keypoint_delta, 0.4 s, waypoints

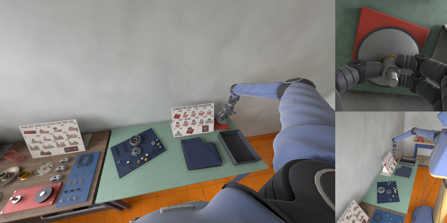R 569 862 791, -8 100 -4, -95 -9 -29, 12, tips 0 -21 159, 15 14 160, -15 13 160. Base. Camera 1734, 0 69 72, 100 0 0

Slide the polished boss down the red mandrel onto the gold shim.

R500501500504499501495499499t500496500i500503500m500503500 B500500500
